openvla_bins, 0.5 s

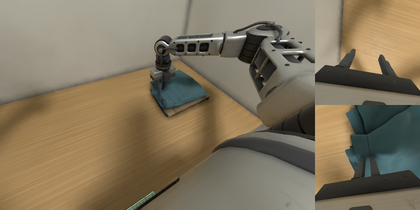R 25 -87 560, 0 66 75, 89 -34 30, 15. L -498 -30 269, -15 72 68, 86 -25 45, 69. Base. Head -29 49. Camera 424, 0 -66 -75

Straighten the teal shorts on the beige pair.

127 137 123 128 128 128 31 128 128 128 128 128 128 159 128 128 128 128 128
